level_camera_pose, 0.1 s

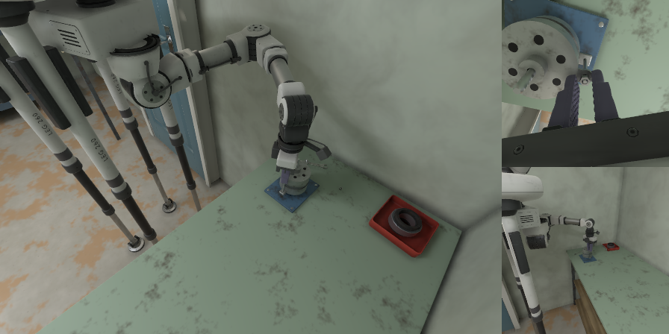R 106 513 434, 1 100 0, -28 0 -96, 16. Base. Camera 624, 1 74 68, 100 -1 0
R526628358501600500472500404016 B500500500

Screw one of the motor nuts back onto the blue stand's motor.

R526628358501600499523499403016
